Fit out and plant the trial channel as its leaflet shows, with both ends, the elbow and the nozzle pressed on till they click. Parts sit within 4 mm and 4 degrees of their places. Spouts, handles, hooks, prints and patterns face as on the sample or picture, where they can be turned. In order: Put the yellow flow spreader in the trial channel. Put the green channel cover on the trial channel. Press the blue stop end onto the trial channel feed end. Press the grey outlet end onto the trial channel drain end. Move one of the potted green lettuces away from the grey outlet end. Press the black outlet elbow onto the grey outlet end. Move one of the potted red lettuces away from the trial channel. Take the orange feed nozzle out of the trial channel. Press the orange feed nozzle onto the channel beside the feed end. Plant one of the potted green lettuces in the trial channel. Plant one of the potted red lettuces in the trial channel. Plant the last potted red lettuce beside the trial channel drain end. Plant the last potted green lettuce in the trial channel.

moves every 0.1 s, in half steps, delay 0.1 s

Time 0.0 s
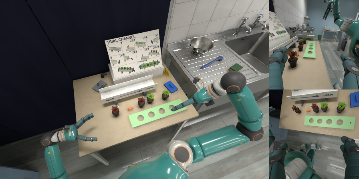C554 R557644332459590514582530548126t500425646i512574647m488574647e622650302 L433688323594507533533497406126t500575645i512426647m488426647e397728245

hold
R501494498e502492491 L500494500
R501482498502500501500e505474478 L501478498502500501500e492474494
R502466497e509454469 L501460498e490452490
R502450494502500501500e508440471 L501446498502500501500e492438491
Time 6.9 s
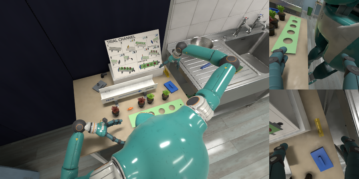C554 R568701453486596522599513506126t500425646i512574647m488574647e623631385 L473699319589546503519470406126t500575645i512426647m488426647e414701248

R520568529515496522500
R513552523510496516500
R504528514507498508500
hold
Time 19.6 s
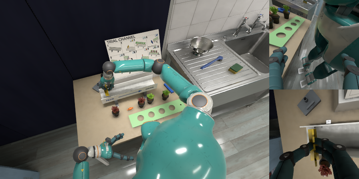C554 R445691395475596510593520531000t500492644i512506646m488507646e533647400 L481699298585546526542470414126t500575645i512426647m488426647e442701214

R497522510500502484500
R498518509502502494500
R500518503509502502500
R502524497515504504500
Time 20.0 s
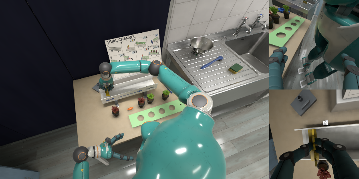C554 R445696397484598512595512529000t500492644i512506646m488507646e528647397 L481699298585546526542470414126t500575645i512426647m488426647e442701214

R503530493521506506500
R503530490522504507500t500523487i500479488m500479489
R503520493515502507500
hold
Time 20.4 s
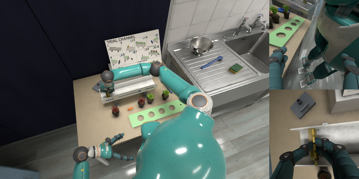C554 R445702395480594526595512528000t500492644i512506646m488507646e529649397 L481699298585546526542470414126t500575645i512426647m488426647e442701214

hold
hold
hold
R500504500
R503508500
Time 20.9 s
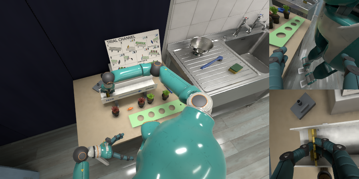C554 R445702395479594527595513528000t500492644i512506646m488507646e530650398 L481699298585546526542470414126t500575645i512426647m488426647e442701214

R504510501
R503510502
R504510501
R503510500
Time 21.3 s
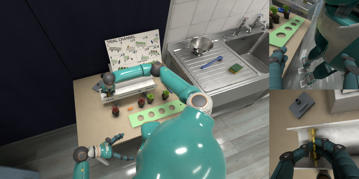C554 R446704396479594527595513528000t500492644i512506646m488507646e531651398 L481699298585546526542470414126t500575645i512426647m488426647e442701214

R500508500502500494500
R496510499504500488500
R494508498505500484500
R493508497506500479500
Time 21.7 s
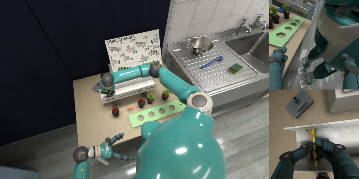C554 R446706396484594529596507528000t500492644i512506646m488507646e528651396 L481699298585546526542470414126t500575645i512426647m488426647e442701214

R491506498506500479500
R491508498507500482500
R496508499505500491500
R498506499502500497500
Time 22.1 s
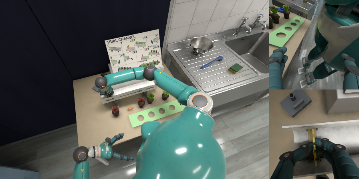C554 R444708395498594533596493528000t500492644i512506646m488507646e520650390 L481699298585546526542470414126t500575645i512426647m488426647e442701214

R500504500
hold
hold
Rt500512494i500489495m500489495 L495492506493492499500t500495500i500505500m500505500
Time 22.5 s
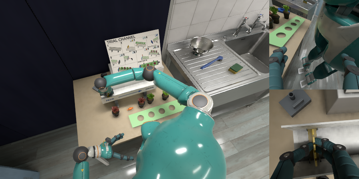C554 R444708395498594534596492528000t500492644i512506646m488507646e519650389 L481699298585546526542470414126t500575645i512426647m488426647e442701214

R500498500t500499500i500499500m500499500 L492482514483486499500
Rt500499500i500501500m500501500 L489476520477480500500t500495500i500505500m500505500
R500496500t500498500i500503500m500503500 L488474521474476500500t500496500i500504500m500504500
R500482500t500497500i500504500m500504500 L485472522474474500500t500496500i500504500m500504500
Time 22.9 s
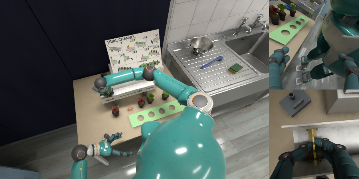C554 R444708395498594534596492528002t500489644i512508646m488508646e519650389 L479695301582549529551459424120t500569646i512432647m488432647e439699216

R500460500t500494500i500508500m500508500 L485472522474474500500t500496501i500503501m500503501
R506438502t500494501 L488472524474474500500t500481504i500515503m500515503
R518426507t500496501 L492474527473474499500t500497501i500504501m500504501
R543430517 L496476530474474500500t500486501i500512501m500512501
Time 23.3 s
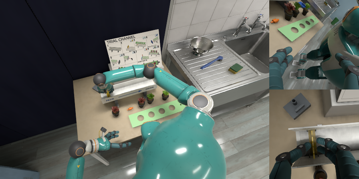C554 R445698395498594534596492528015t500484645i512515646m488515646e519646390 L476689306576555535564446445099t500558648i512441649m488441649e432693219

R567442525 L501476531474474500500t500510497i500492498m500492498
R579450532 L507478533474474500500t500509497i500492498m500492498
R583452533i500501500 L513482536474474500500
R583456533t500499500e578470537 L518486535476472501500
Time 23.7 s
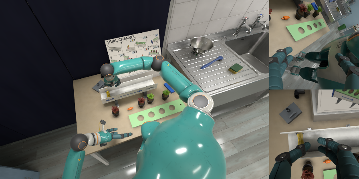C554 R460686401498594534596492528017t500483645i512516646m488517646e531639399 L476684313569562537573438470109t500564646i512437647m488437647e426686226

R582456532e579460530 L522490533476472501500
R582454532e581460524 L525492533476472501500
R582456532 L525494533476472501500
R579458532 L528494532476472501500
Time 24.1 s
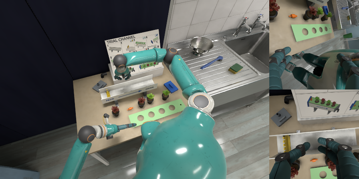C554 R478676408498594534596492528018t500482645i512517646m488517646e549632406 L481682321560570539577436497113t500566645i512436647m488436647e422680237

R574460529 L531496532476472501500
R561466523 L529498531476472501500
R546474519 L529500531475470503500
R525486510 L532502531476470504500
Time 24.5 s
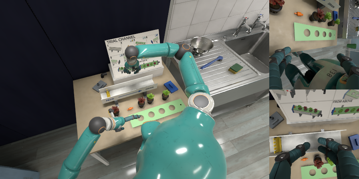C554 R493668413498594533596492528018t500482645i512517646m488517646e565627408 L487682328551578537575439525113t500566645i512436647m488436647e421674250

L532504531479472504500
L532508531479470501500
L532510531478470503500
L532512531479470504500
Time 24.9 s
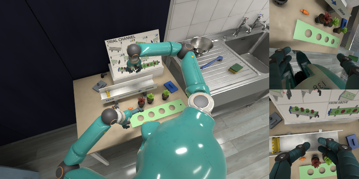C554 R495667414498594533596492528018t500482645i512517646m488517646e568626408 L494684335542585533568447551113t500566645i512435647m488436647e422669266

L533514529479470504500
L533518529480470502500
L533520529482468503500
L533522529481468505500
